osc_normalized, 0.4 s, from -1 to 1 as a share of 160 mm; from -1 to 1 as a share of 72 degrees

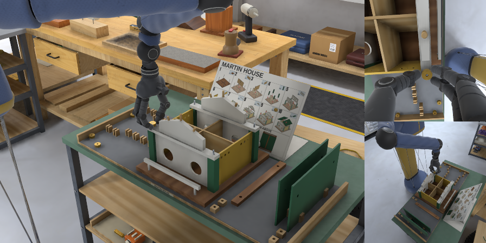R 617 -198 194, -1 0 -100, -100 4 1, 22, tips 0 -21 176, 15 23 177, -15 24 178. Base. Camera -241 -1313 968, 58 65 -49, 73 -68 -3

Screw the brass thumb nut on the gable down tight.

[-0.006, 0.014, -0.005, 0.000, 0.002, 0.505, 0.79, 0.000, 0.019, 0.007, 0.000, -0.021, 0.007, 0.000, -0.031, 0.001, 0.000, 0.000, 0.000]
